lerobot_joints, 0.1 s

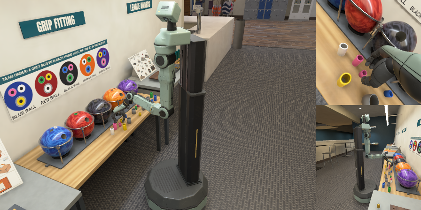R joints 52 -5 109 18 -71 -30, 410 -297 46, 0 1 -100, 92 -39 0, 39, tips 20 27 149, 30 85 150, 8 85 150, -13 48 80. Torso joints 660. Base. Camera 552 1426 1100, -24 -85 -48, -96 29 -4
{"j1.pos": 52.1, "j2.pos": -5.4, "j3.pos": 108.7, "j4.pos": 18.4, "j5.pos": -71.2, "j6.pos": -30.0, "grip.pos": 34, "thumb_x.pos": 19.7, "thumb_y.pos": 27.0, "thumb_z.pos": 148.8, "index_x.pos": 30.3, "index_y.pos": 85.4, "index_z.pos": 149.6, "middle_x.pos": 8.0, "middle_y.pos": 85.4, "middle_z.pos": 149.8, "ring_x.pos": -13.4, "ring_y.pos": 48.1, "ring_z.pos": 79.6, "t1.pos": 659.7, "forward.pos": 0.0, "left.pos": 0.0, "turn_left.pos": 0.0}

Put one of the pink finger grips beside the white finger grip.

{"j1.pos": 51.9, "j2.pos": -5.6, "j3.pos": 106.8, "j4.pos": 18.6, "j5.pos": -68.9, "j6.pos": -31.3, "grip.pos": 27, "thumb_x.pos": 19.7, "thumb_y.pos": 32.0, "thumb_z.pos": 148.8, "index_x.pos": 30.3, "index_y.pos": 82.2, "index_z.pos": 149.6, "middle_x.pos": 8.0, "middle_y.pos": 80.4, "middle_z.pos": 149.8, "ring_x.pos": -13.4, "ring_y.pos": 48.1, "ring_z.pos": 78.8, "t1.pos": 659.6, "forward.pos": 0.0, "left.pos": 0.0, "turn_left.pos": 0.0}
